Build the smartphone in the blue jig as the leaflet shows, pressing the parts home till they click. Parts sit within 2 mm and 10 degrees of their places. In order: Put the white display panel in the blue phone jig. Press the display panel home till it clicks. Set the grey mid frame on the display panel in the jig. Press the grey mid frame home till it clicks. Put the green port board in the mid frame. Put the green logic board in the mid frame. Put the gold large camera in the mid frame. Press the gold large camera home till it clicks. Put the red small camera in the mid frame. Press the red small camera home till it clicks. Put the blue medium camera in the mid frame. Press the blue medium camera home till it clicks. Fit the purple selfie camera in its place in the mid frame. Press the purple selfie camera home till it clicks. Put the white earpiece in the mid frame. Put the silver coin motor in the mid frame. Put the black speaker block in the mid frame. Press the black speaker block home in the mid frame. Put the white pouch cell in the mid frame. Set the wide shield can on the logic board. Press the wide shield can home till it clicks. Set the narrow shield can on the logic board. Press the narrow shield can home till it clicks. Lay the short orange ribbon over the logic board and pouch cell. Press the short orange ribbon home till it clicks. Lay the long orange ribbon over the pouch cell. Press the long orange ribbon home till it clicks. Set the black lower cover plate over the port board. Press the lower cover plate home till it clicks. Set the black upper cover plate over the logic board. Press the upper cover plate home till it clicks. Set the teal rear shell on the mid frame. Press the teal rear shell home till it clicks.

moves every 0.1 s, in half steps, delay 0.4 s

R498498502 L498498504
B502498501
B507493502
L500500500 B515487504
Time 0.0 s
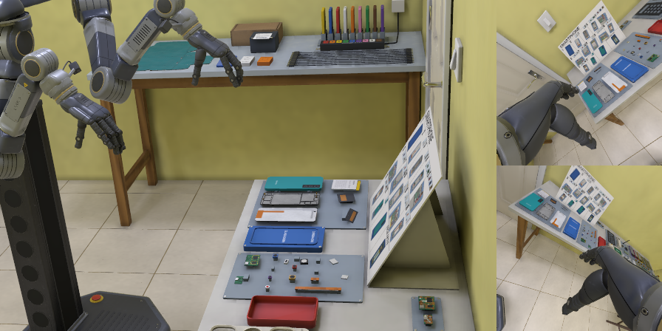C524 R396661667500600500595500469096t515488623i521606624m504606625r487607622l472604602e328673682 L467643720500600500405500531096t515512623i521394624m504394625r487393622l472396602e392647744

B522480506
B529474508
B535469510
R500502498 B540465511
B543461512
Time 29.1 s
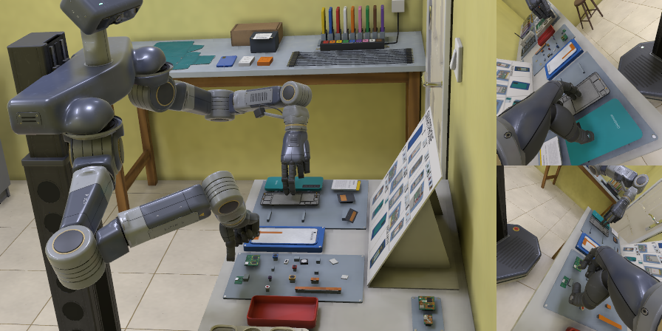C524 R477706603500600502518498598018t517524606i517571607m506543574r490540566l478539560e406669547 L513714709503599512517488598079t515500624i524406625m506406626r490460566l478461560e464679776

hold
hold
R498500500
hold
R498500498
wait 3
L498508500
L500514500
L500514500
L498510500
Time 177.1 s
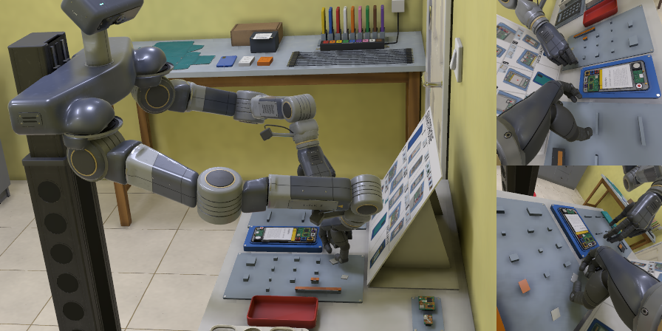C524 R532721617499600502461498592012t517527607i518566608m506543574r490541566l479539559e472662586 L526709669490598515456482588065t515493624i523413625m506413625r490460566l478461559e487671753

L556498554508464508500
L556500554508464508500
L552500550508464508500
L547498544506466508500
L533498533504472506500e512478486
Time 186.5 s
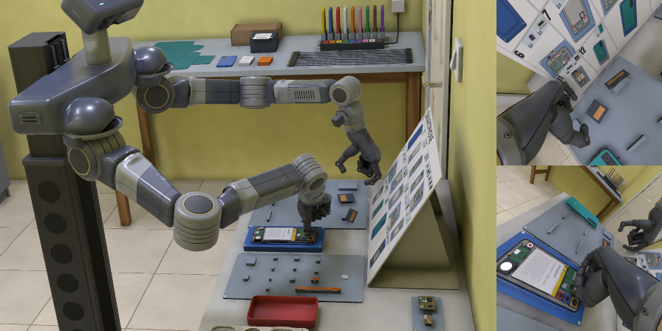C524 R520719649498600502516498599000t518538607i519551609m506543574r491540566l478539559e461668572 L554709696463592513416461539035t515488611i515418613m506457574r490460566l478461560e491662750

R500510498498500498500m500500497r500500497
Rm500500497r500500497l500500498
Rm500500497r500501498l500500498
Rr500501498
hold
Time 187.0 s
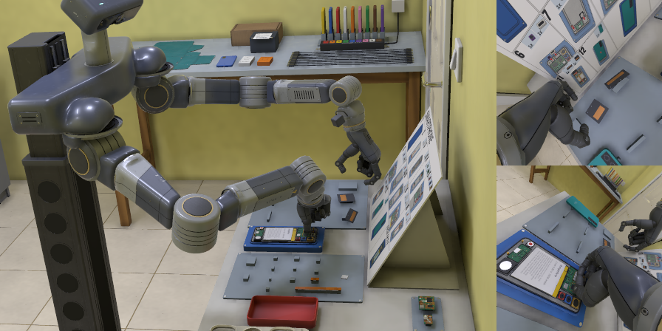C524 R520721649500600502516498599000t517540606i519551607m506543572r490540564l479539558e460669572 L554709696463592513416461539035t515488611i515418613m506457574r490460566l478461560e491662750

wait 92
R500504498 Lt500499498i500501497
R500498496t501505498i501496498 Lt501490495i501510495
R502488486500502500500t500502499i500500499m500500501r500500501l500500501e500488494 Lt502488496i502512496
R507480472500504500500t500496501i499507501m500500502r500499503l500500502 Li501510498
R514480450500506500500t500492501i498511501m500500505r500498503l501499503 Lt501492499i500506499
R520484431500510500500t500492501i498510501r500499503 Lt500497499i500503499
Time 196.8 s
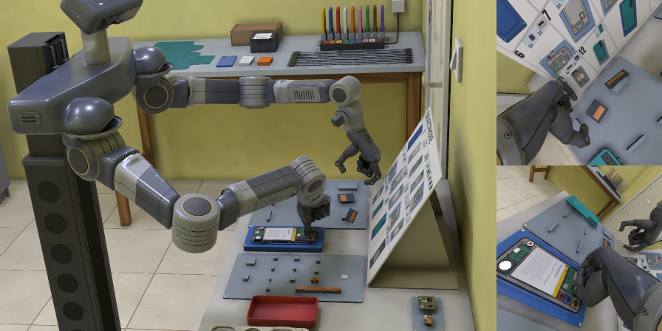C524 R520721649500600502516498599000t517540606i519551607m506543569r490541561l479540555e460669572 L554709696463592513416461539034t515487610i516420611m506457574r490460566l478461560e491662750

R527490415500510500500i499506500r500500502l500500502e485494481 Lt500492496i502512494m500500498r500500498l501500498
R531498409500510500500e485494483 Lt500501500i500502500m500499500r500501500l501500500
R531500407500510500500r500501501e488496488 Lt501500501m500500501r500500501
R529500407500510500500e488498490 Lt501494498i501506499m500500499r500500499l500500499
R529500407500510500500e494496494 Lt500500501i500499501m500500501r500499500l500500501
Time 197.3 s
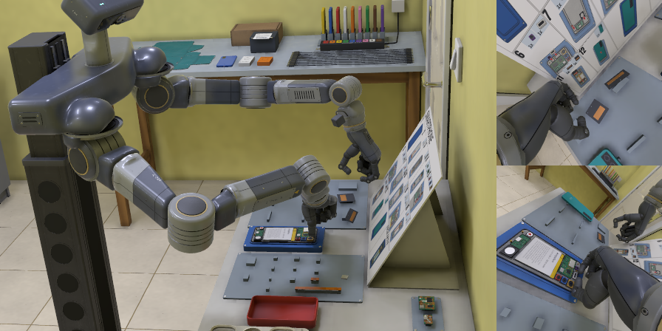C524 R524717637500600502522498597005t517532606i518562608m506543574r490539564l479539558e456666567 L554709696463592513416461538013t517473606i517433607m506457574r490460566l478461560e491662750

R527502411500508500500e500496500
R525506423498508500500e504496504 Lt500504502m500500501r500500501l500500501
R518512439498508498500
R511514464500506498500
R505512484500504500500
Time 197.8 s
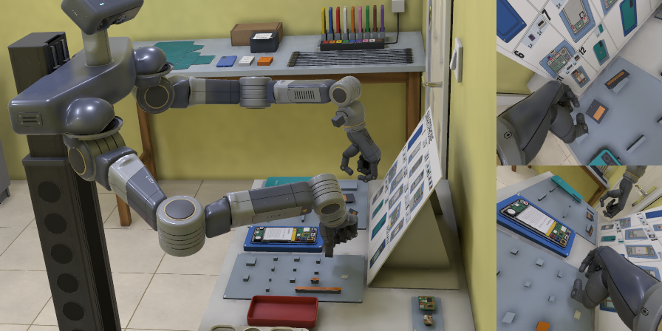C524 R533717611500600502531498595007t517531607i518563608m506543574r490540566l478539559e454665564 L554709696463592513416461538007t518469606i518438607m506456574r490460565l479461559e491662750

R500510496
R498508500
R498506502
hold
hold
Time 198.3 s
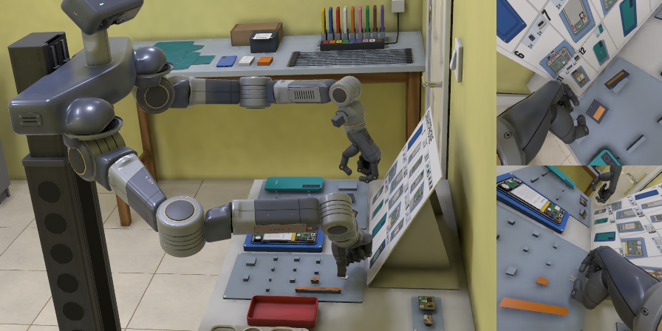C524 R537720599501600502536498593007t517531607i518563608m506543574r490540566l478539559e454666564 L554709696463592513416461538011t518472607i518435608m506456574r490460566l479461560e491662750

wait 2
R496506502
R496514502
R496516500
R498512500
hold
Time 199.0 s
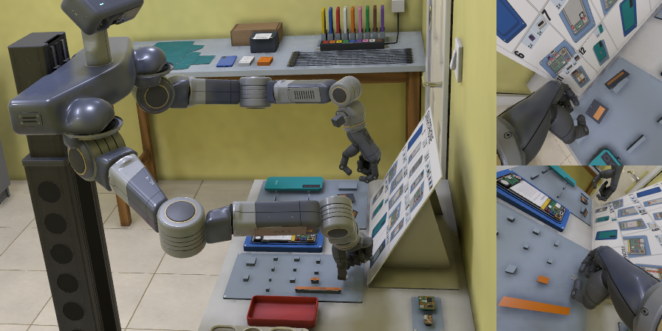C524 R537722599501600502536498593007t517531607i518563608m506543574r490540566l478539559e454667565 L554709696463592513416461539011t518472607i518435608m506456574r490460566l479461560e491662750

hold
Rt500504500i500496500
Rt500505500i500495500
hold
Ri500495500
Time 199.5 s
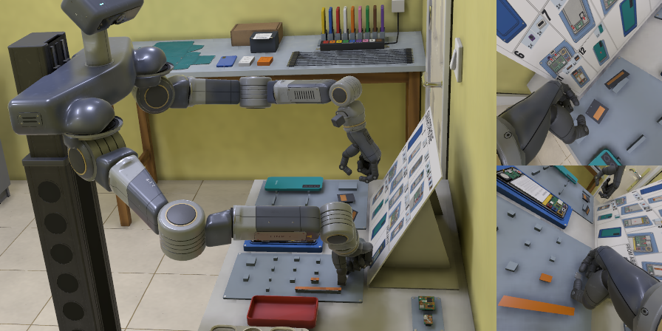C524 R537725599501600502536498593007t517531607i518563608m506543574r490540566l478539559e454669565 L554709696463592513416461538011t518472607i518435608m506456574r490460566l479461560e491662750

Rt500498499i500498499
Rt501499498i501498498m500500498r500500498l501500498
Rt501501498i501497498m500500497r500500497
Rt500503499m500500497l501500497
Ri500498500m500500497r500500497
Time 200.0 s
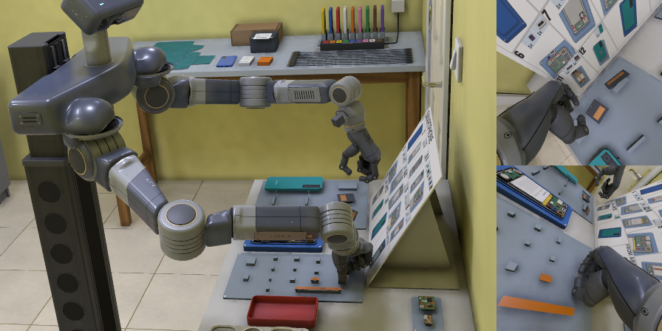C524 R537725599501600502536498593001t517535607i518559609m506543574r490540566l478539559e454669565 L554709696463592513416461539011t518472607i518435608m506456574r490460566l479461560e491662750

Rl500501498
Rm500500498r500501498
hold
R498492502
R498484502
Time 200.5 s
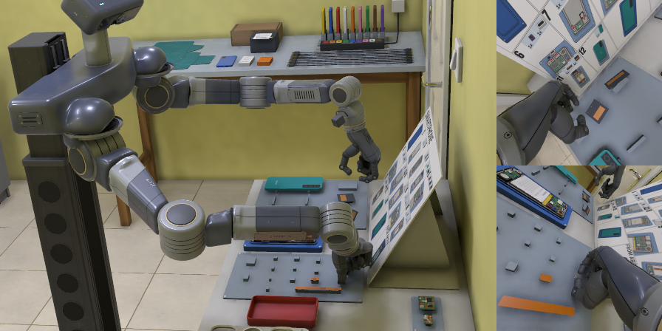C524 R537725599501600502536498593002t517534606i519558608m507543570r490540562l479539556e454669565 L554709696463592513416461538011t518472607i518435608m506456574r490460566l479461560e491662750

R496476502
R494470506
R489470522498498500500e500482494
R483474539500494500500
R474482563500490500500
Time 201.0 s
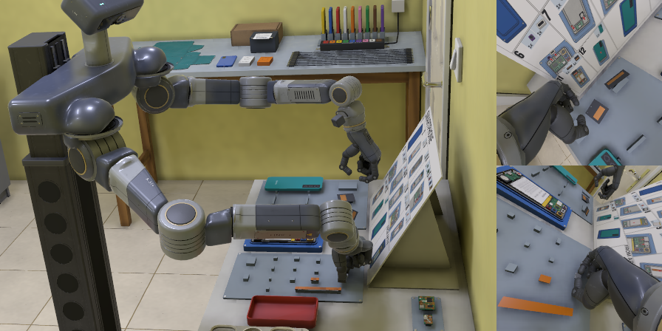C524 R537723599501600502536498593002t517534606i518558608m507543569r491541561l479540555e454668564 L554709696463592513416461538011t518472607i518435608m506456574r490460566l479461560e491662750

R465490583500490500500
R461498593500490500500e502504504
R461500595500490500500e508502508
R461502595502488498500e512506512
R461506593502488500500e515508517
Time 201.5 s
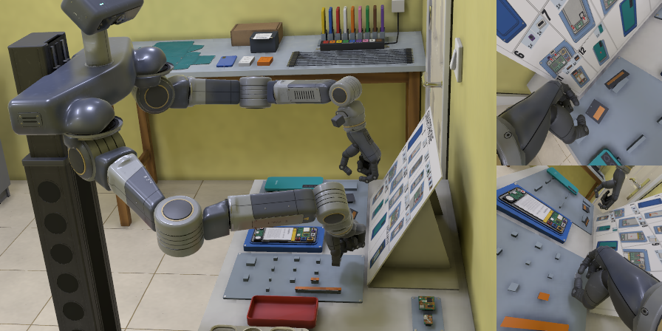C524 R532716610501600501531498595002t517534606i518558608m507543569r491541561l479540555e453666563 L554709696463592513416461538011t518472607i518435608m506456574r490460566l479461560e491662750

R465506581500490500500e517508519
R472508567500490500500e515508519
R482506543e512506514
R489504522502496500500e506504508
R494502508
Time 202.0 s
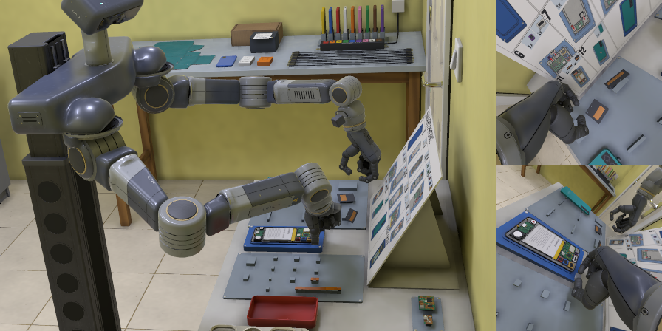C524 R522717636501600502521498598002t517534606i518558608m507543569r491541561l479540555e456667566 L554710696463592513416461538011t518472607i518435608m506456574r490460566l479461560e491662750

R498502502
hold
hold
hold
hold
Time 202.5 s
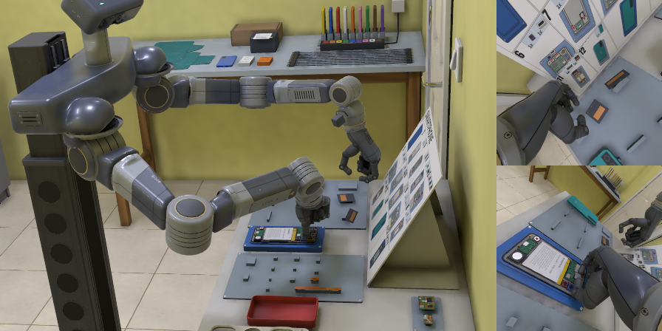C524 R519719644501600502517497599002t517534606i518558608m507543569r491541561l479540555e457668568 L554709696463592513416461539011t518472607i518435608m506456574r490460566l479461560e491662750

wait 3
R496500498500504500500
R494502498502506500500
hold
R498502500502502500500
R498502500
R498502500t501501500
Ri500499500
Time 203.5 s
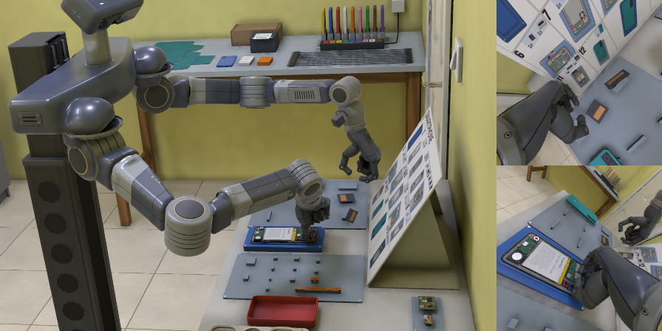C524 R518720644500600503520497598002t517534606i518558608m507543569r491541561l479540555e456669567 L554709696463592513416461539011t518472607i518435608m506456574r490460566l479461560e491662750

Rt500499500i500501500
Rt500498500i500503500
Rt500497500i500503500
Rt500499500i500503500m500500503r500500502l500500502
Rm500500504r500499503
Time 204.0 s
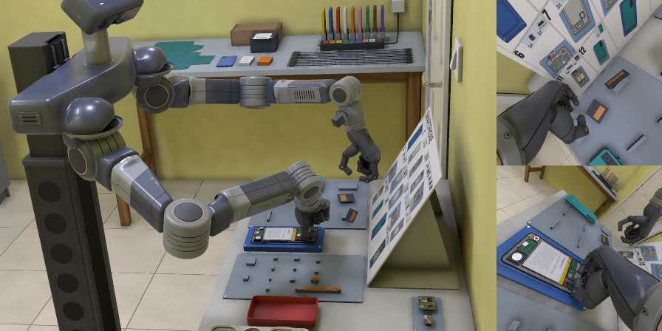C524 R518720644500600504520496598002t518534607i518558608m507543569r491541561l479540555e456669567 L554709696463592513416461539011t518472607i518435608m506456574r490460566l479461560e491662750

R498496500m500500504
R498492500t500504500i500495500m500500503r499499504l500499503
Rt500505500
Ri500494500r500500502
Ri501494500
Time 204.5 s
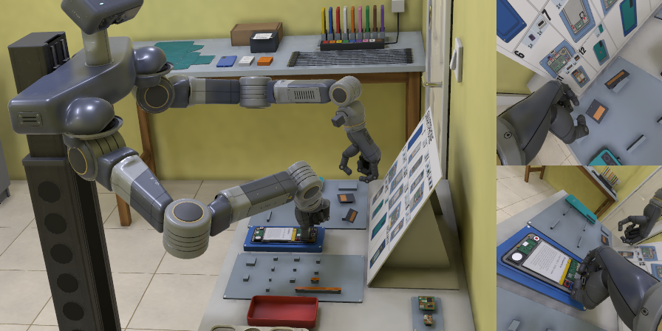C524 R518720644500600504520496598005t518532607i519561608m507543572r491541563l479540557e456669567 L554709696463592513416461539011t518472607i518435608m506456574r490460566l479461560e491662750

Ri501494499
Rt500501500
Rt500502500
R498504500498500500500t500504500
R498508500t500505500
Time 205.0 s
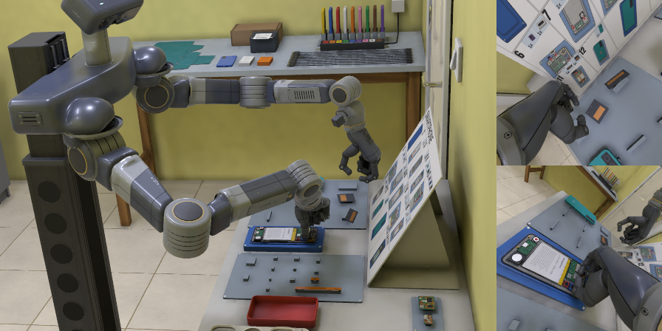C524 R518719644500600504520496598000t518537607i519554609m507543574r490540566l478539560e456669567 L554709696463592513416461539011t518472607i518435608m506456574r490460566l479461560e491662750

R498510500496500500500t500500499
R498510500t500502498i500497498m500500499r500500498l500500499
R498510500i500497499m500500497r500500497l501500497
Rr500500497
Rm500500497r500500497l501500497
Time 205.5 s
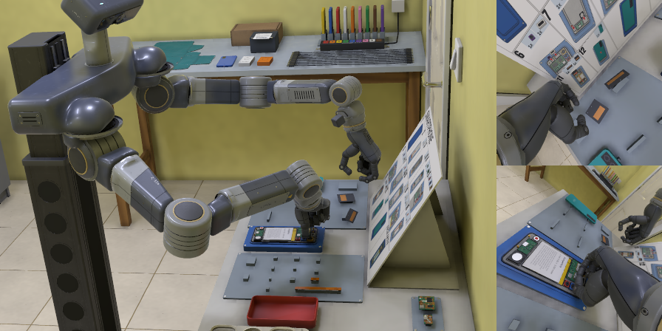C524 R519720644500600503520497598000t518540607i519552608m507543574r490540566l478539560e456669567 L554709696463592513416461539011t518472607i518435608m506456574r490460566l479461560e491662750

Rm500500497r500501498l500501498
Rt501505498i501495498
R498502498t502515492i503487492
R498496496t503519488i504483488m500501499r499501499
R498488486t502513492i502489492m500500501r499500500l500500501
R499480470t501502497i500501498m500500502r500500502l500500502
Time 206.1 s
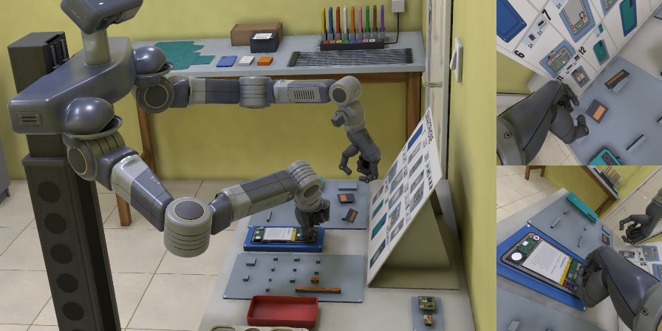C524 R519721644501600502520498598000t517539605i519551607m507543569r490541562l479540555e457669568 L554709696463592513416461539011t518472607i518435608m506456574r490460566l479461560e491662750

R500478444500498498500t500493501i498510501m499501504r500501503l500500503e483490479
R499484418t500492501i498511501r500501503l500500502e473488471
R501492400500498500500m500500502r500500502l500500502
R502498394m500500502
R502502392500498502500r500499501
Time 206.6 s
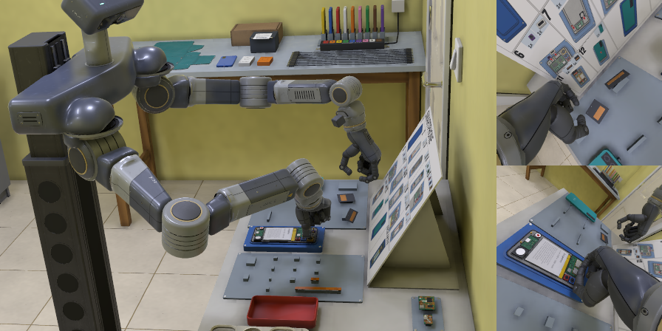C524 R519717637501600502520498598000t518539605i519553606m507544571r490541563l478540557e454667565 L554709696463592513416461539011t518472607i518435608m506456574r490460566l479461560e491662750

R502506396500498500500m500500501l501499501e478500485
R499508408500498500500m500499501r500499501e486492488
R499508424500498500500
R500506450
R501506476498498500500
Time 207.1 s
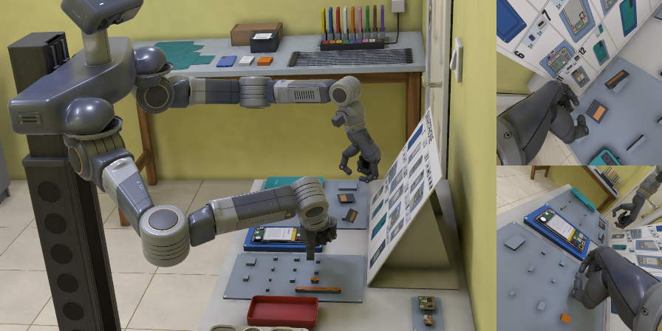C524 R520717608501600502518498598005t518533606i518562608m506544574r490541565l478540559e445668558 L554709696463592513416461538011t518472607i518435608m506456574r490460566l479461560e491662750

R500504492
hold
hold
hold
hold
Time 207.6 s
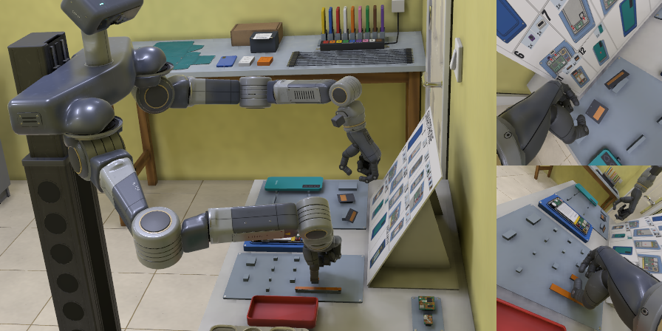C524 R520719596501600502517498599005t518532606i518562608m506543574r490540566l479539560e443667557 L554709696463592513416461538011t518472607i518435608m506456574r490460566l479461560e491662750

R498506502
R498514504
R498516504
R498512502500502500500
hold
R498500500500500500500
Rt500504500i500496500
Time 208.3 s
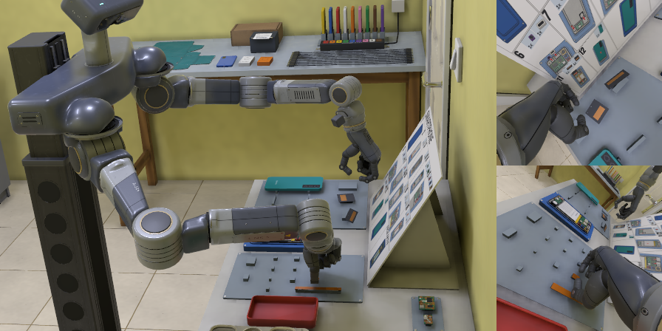C524 R520722596501600502516498599005t518532606i518562608m506543574r490540566l479539560e443669557 L554709696463592513416461538011t518472607i518435608m506456574r490460566l479461560e491662750

R498498502t500505500i501495500
Ri501495500
Ri501495500
Rt500497499i500499499
Rt500499499i500499499m500500498r500500498l500500498
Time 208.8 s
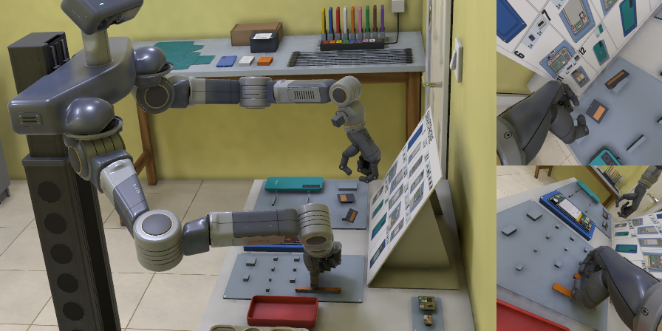C524 R520723596501600502517498599002t518534606i518560608m506543574r490540566l479539560e443669557 L554709696463592513416461538011t518472607i518435608m506456574r490460566l479461560e491662750

Rt500501499i500498499m500500497r500500497
Rm500500497l500500497
Rm500500497r500501498
Rr500501498l500501498
hold
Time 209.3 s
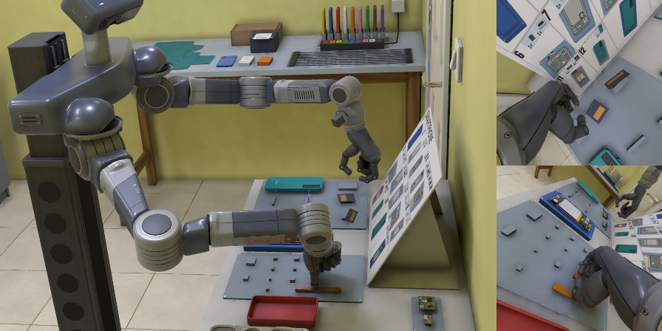C524 R520723596501600502517498599000t517535606i519556607m506543573r490540565l479539559e443669557 L554709696463592513416461538011t518472607i518435608m506456574r490460566l479461560e491662750

hold
R498494500
R498488502
R498480508
R495474518
R493474542500502500500e508490500
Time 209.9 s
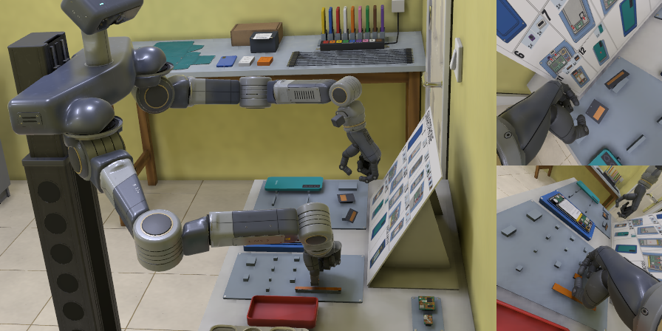C524 R520723596501600502517498599000t517535606i519556608m506543570r490541562l478540556e443669557 L554709696463592513416461538011t518472607i518435608m506456574r490460566l479461560e491662750

R490482568e508492502
R489490590500502500500e514498508
R487496600502502500500e522504515
R486498606502502500500e525506519
R486500606500502500500e531504523
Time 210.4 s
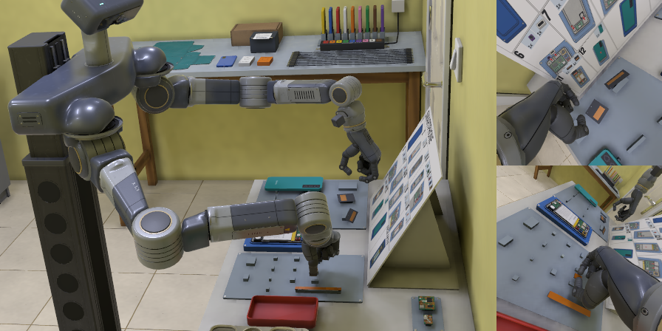C524 R519717603501600502518498598000t517535607i519556608m506543570r490541562l478540556e444667557 L554709696463592513416461538011t518472607i518435608m506456574r490460566l479461560e491662750

R486504606500502500500e535502527
R486506604e537502531
R487506592502502500500e535506533
R487508576e529504529
R492508550500502498500
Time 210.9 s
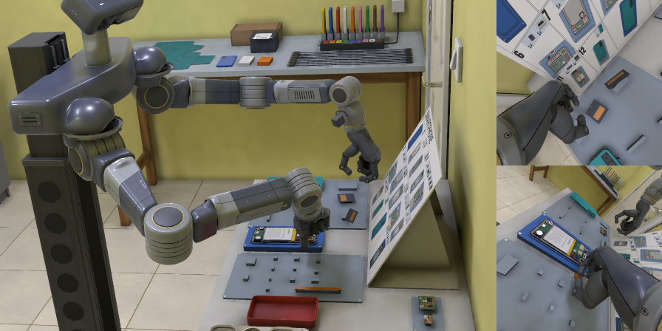C524 R516717630500600502520498598000t517535607i519556608m506543570r490541562l478540556e451667562 L554709696463592513416461538011t518472607i518435608m506456574r490460566l479461560e491662750

R495506526
hold
hold
R498500500
R498500500
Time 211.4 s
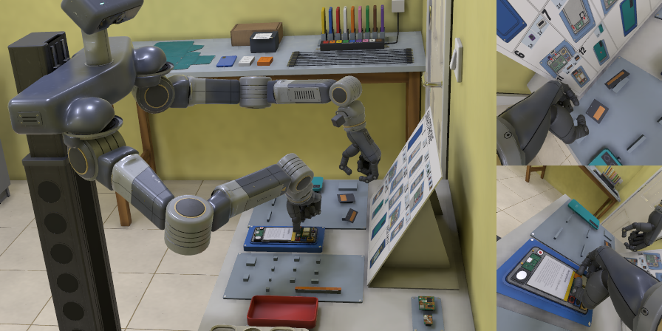C524 R514719651500600502521498598000t517535607i519556608m506543570r490541562l478540556e457668568 L554709696463592513416461539011t518472607i518435608m506456574r490460566l479461560e491662750

hold
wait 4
R498502500500500502500
R498504500
R498504500
hold
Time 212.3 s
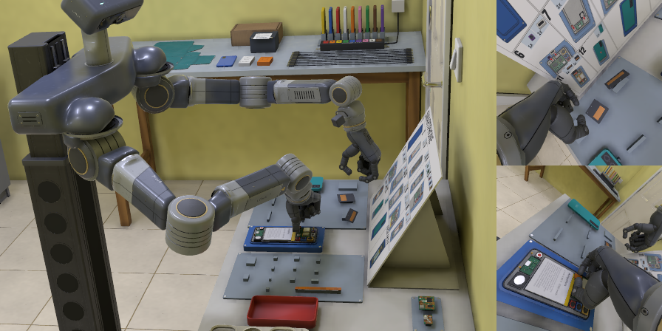C524 R514720651500600502521498598000t517535607i519556608m506543570r490541562l478540556e457668568 L554709696463592513416461539011t518472607i518435608m506456574r490460566l479461560e491662750

R500500500500502500500t500501500i500499500
Rt500499500i500501500
R498500500t500498500i500503500
Rt500496500i500504500
Rt500498500i499505500m500500502r500500502l500500501
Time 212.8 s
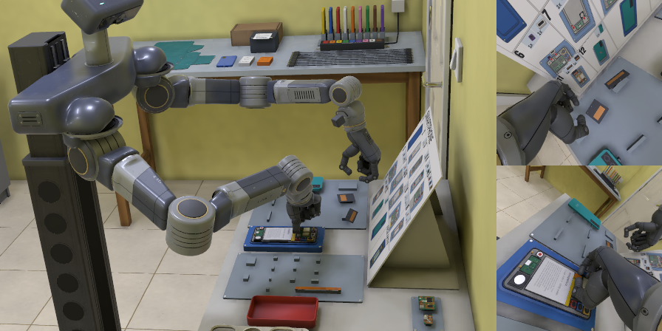C524 R514720651499600502521498598000t517535607i519556608m506543570r490541562l478540556e458668569 L554709696463592513416461539011t518472607i518435608m506456574r490460566l479461560e491662750

Ri499503500m500500503l500500502
Rm500500503r500500502
R498498500m500500502r500500502l500500502
R498490500m500500502
R498484500r500500502
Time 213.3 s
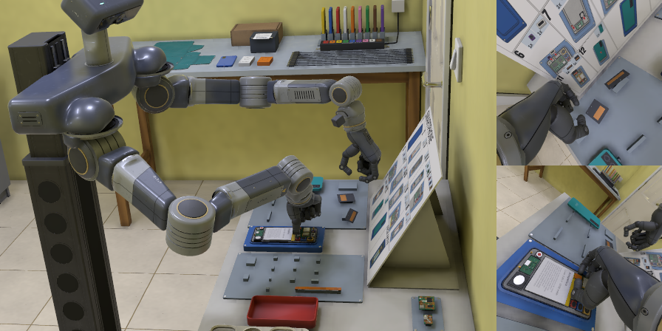C524 R514721651499600502522498598005t517532606i518561608m506543571r490541563l478540556e457669569 L554709696463592513416461539011t518472607i518435608m506456574r490460566l479461560e491662750

R498488500l501499501
hold
hold
hold
Rt500505500i500495500
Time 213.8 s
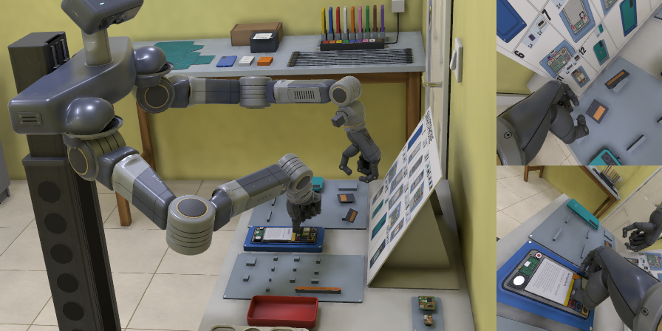C524 R514719651499600502522498598005t517532606i518561608m506543574r490541566l478540559e458668568 L554709696463592513416461539011t518472607i518435608m506456574r490460566l479461560e491662750

hold
Ri501495500
Ri501494500
hold
Rt500501500i500496499
Rt500502500
Rt500504500
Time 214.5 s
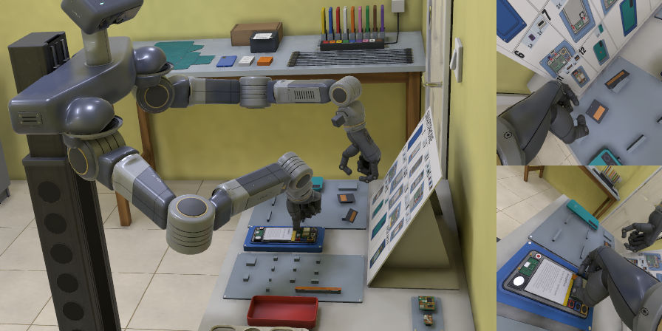C524 R514719651499600502522498598000t517537607i519556608m506543574r490541566l479539560e458668568 L554709696463592513416461539011t518472607i518435608m506456574r490460566l479461560e491662750

R498502500t500504500i500499500
R498504500t500500499
R498508500t501502498i501497498m500500498r500500498l500500498
R498508498i501496498m500500497r500500497l500500497
R498508498t502513492i503487491m500500497
